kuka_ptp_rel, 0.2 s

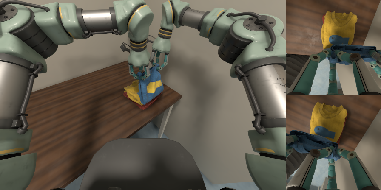R joints 113 12 -106 53 -91 111 -116, 602 -72 1013, -5 18 -98, 48 -86 -19, 6, tips 0 -4 145, -1 12 146, -17 3 141. L joints 116 15 -94 92 -110 108 32, 508 14 1014, 19 -1 -98, 97 -18 19, 5, tips 0 11 146, 7 -4 147, -9 -8 141. Torso joints 247. Base. Head 0 45. Camera 108 0 1285, 70 0 -71, 0 -100 0

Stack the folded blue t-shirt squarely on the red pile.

R: PTP_REL {A1 -1.61, A2 -0.15, A3 1.33, A4 0.08, A5 0.03, A6 -3.23, A7 1.68}
R: GRIP(32.2)
L: PTP_REL {A1 -0.48, A2 0.66, A3 -1.45, A4 1.06, A5 -1.90, A6 -0.97, A7 0.33}
L: GRIP(31.0)
